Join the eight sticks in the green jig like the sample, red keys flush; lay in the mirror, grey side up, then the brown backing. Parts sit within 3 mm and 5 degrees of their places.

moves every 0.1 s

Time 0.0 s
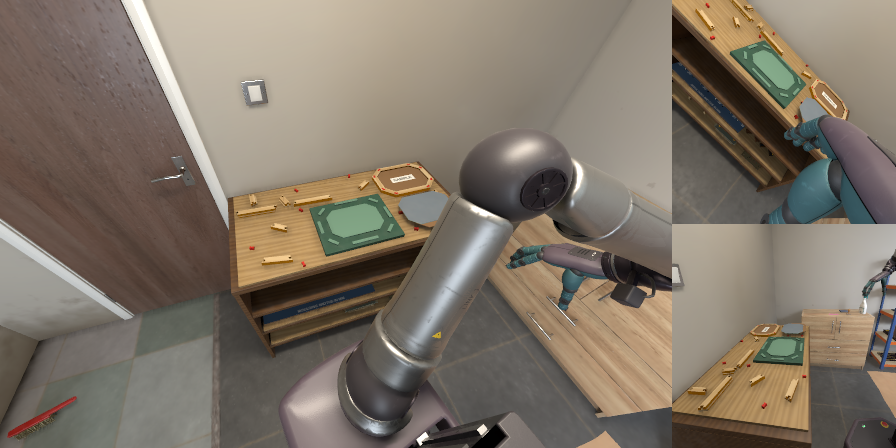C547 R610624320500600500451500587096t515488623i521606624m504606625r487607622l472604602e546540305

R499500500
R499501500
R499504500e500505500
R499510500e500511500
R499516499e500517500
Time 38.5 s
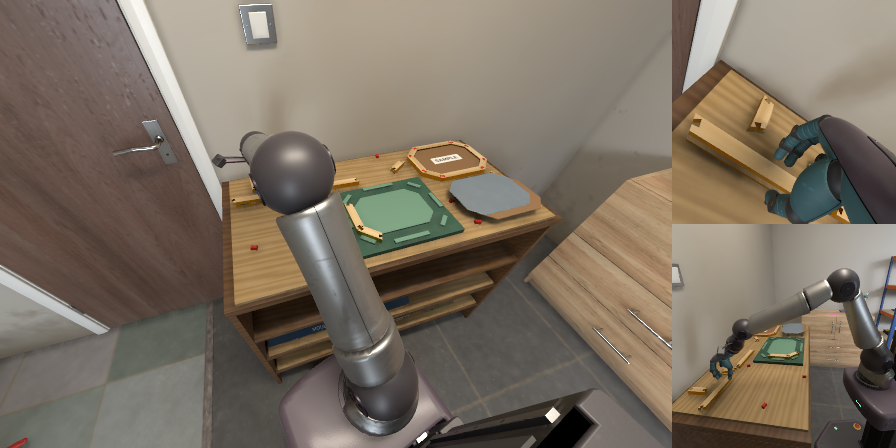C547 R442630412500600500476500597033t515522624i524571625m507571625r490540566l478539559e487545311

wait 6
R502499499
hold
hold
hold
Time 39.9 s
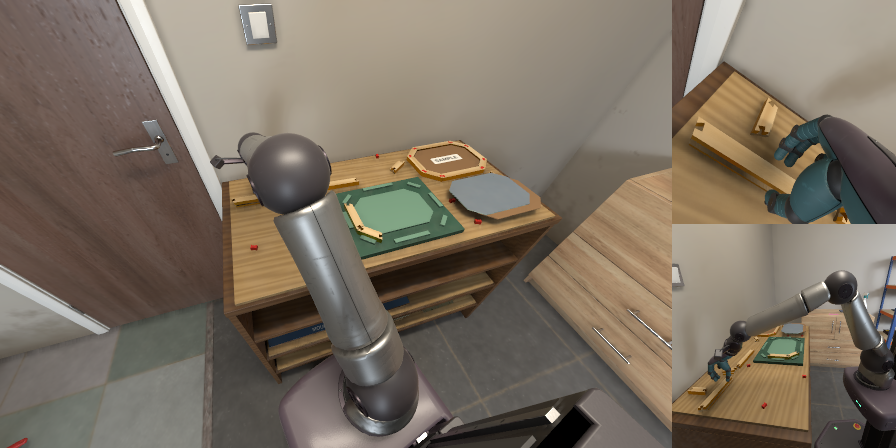C547 R439632413500600500475500597033t515522624i524571625m507571625r490540566l478539559e486546313

R483513507
R484516507500501501500
R489517504
R495516502
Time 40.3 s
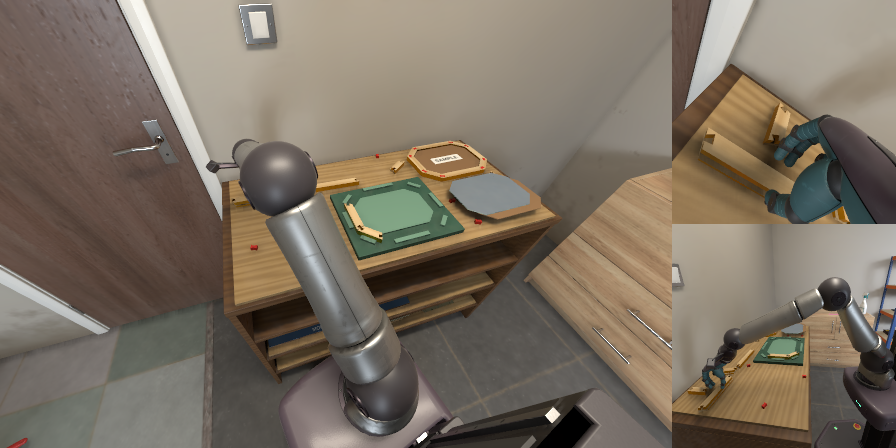C547 R434638415500600500476500597033t515522624i524571625m507571625r490540566l478539559e481551316

R499513500
R501509500
R501505500
hold
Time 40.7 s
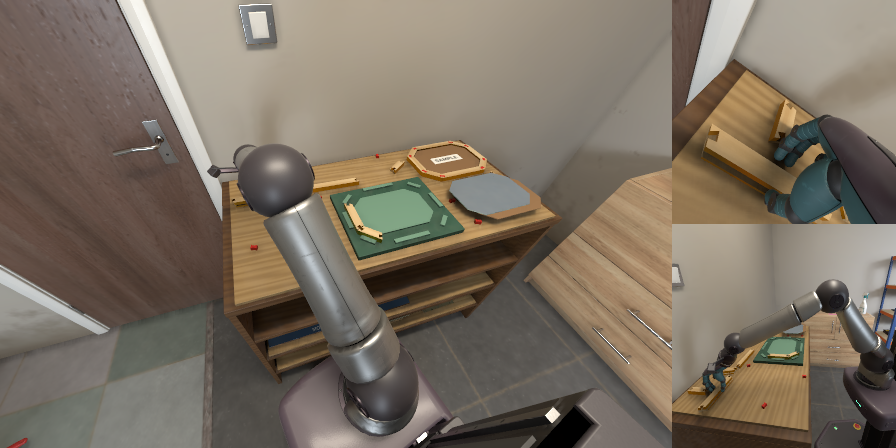C547 R433641415500600500476500597033t515522624i524571625m507571625r490540566l478539559e480552317

hold
hold
Rt500505500i500496500m500495500
hold
Rt500505500i500496500m500495500
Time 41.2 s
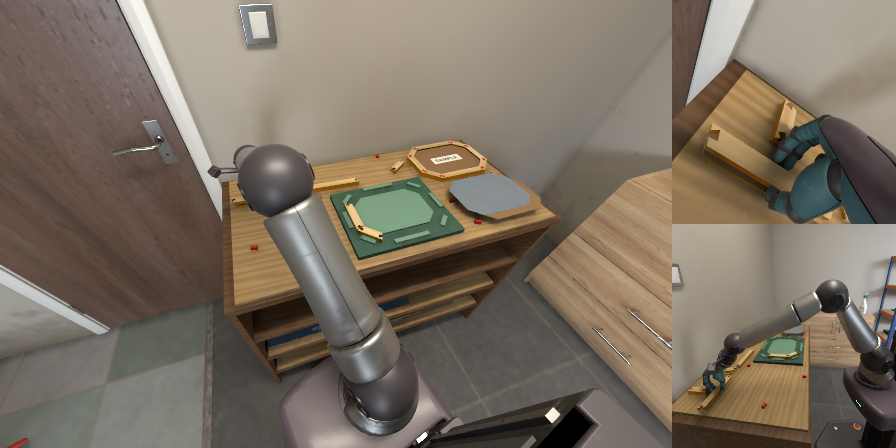C547 R433641415500600500476500597026t515526624i524567625m507567625r490540566l478539559e480552318

Rt500505500i500496500m500494500
Rt500504500i500496500m500494500
Rt500499500i500496501m500499500
Ri500498500
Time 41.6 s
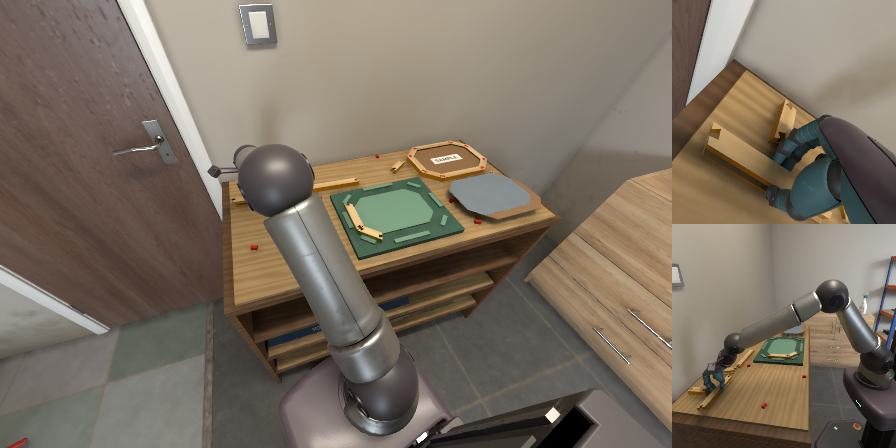C547 R433641415500600500476500597022t515527625i524564626m507564626r490540566l478539559e480552317

Rt501509498i499498499m499495498r500500499
Rt502519495i499495498m499490497r500500497l500500498
Rt502524492i499492497m499488495l501500497
R501497499t502522493i499491497r500500497
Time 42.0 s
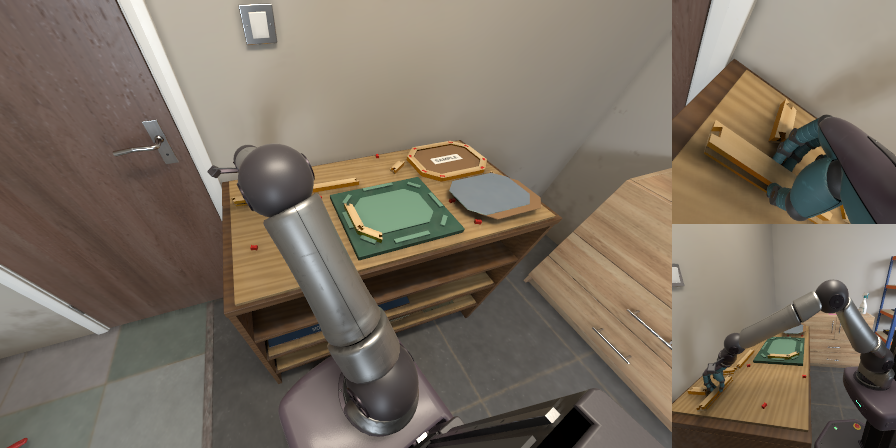C547 R433641415500600500476500597018t515530624i524564625m506563626r490540563l479539557e480552318

R501488499i499490497m500488495r500500497l501501498
R503476499r500500497l500500498
R510464500r500500497l500500498
R521459502500499500500m499488495r500500497l500500498
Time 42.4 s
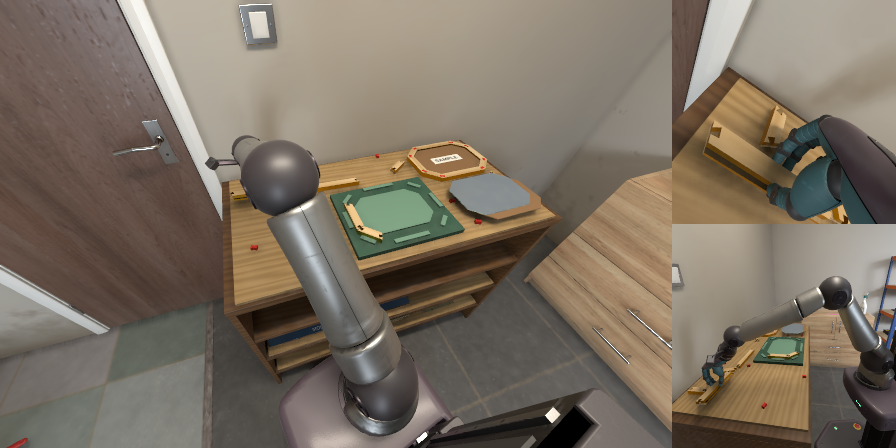C547 R435633415500600500476500597018t515529624i524563625m507563626r491540560l479540554e482550316

R541469503
R559483505i498491497r500501498l500501498
R571495505499499500500
R574498505
